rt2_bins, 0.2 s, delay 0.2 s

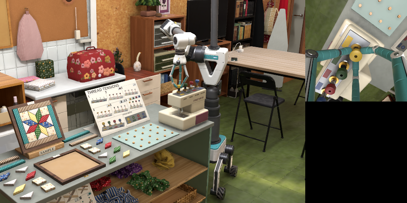R 678 -24 1040, 0 0 -100, -26 -97 0, 21, tips 0 -17 198, 14 8 199, -16 8 200. Base. Camera 2833 813 1717, -86 -41 -32, -43 90 1

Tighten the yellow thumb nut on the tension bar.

0 128 128 128 128 128 132 245 128 121 130 138 132 132 117 135 133 128 128 128
